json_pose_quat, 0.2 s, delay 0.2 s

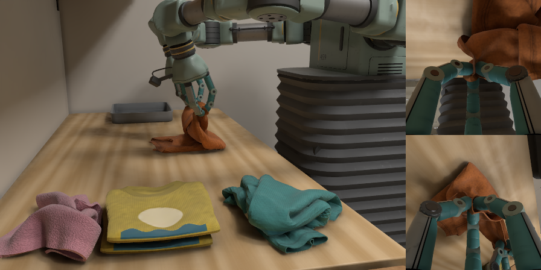R 484 -95 110, -31 12 -94, -45 85 26, 3, tips 0 -10 144, 8 4 143, -8 4 143. L 483 44 113, -31 -12 -94, 56 -82 -8, 1, tips 0 10 144, 7 -4 143, -7 -4 143. Base. Camera 659 992 289, -18 -95 -24, -98 19 0
{"right": {"position": [0.484, -0.095, 0.110], "rotation": [0.135, 0.251, -0.953, -0.099], "gripper": 0.003, "thumb": [0.000, -0.010, 0.144], "index": [0.008, 0.004, 0.143], "middle": [-0.008, 0.004, 0.143]}, "left": {"position": [0.483, 0.044, 0.113], "rotation": [0.013, 0.940, 0.297, -0.166], "gripper": 0.001, "thumb": [0.000, 0.010, 0.144], "index": [0.007, -0.004, 0.143], "middle": [-0.007, -0.004, 0.143]}, "base": [0.000, 0.000, 0.000]}

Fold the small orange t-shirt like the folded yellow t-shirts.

{"right": {"position": [0.506, -0.095, 0.107], "rotation": [0.153, 0.249, -0.951, -0.104], "gripper": 0.016, "thumb": [0.000, 0.010, 0.131], "index": [-0.017, -0.010, 0.123], "middle": [0.016, -0.009, 0.123]}, "left": {"position": [0.503, 0.044, 0.109], "rotation": [0.004, 0.937, 0.294, -0.188], "gripper": 0.017, "thumb": [0.000, -0.010, 0.131], "index": [-0.018, 0.010, 0.123], "middle": [0.017, 0.010, 0.123]}}
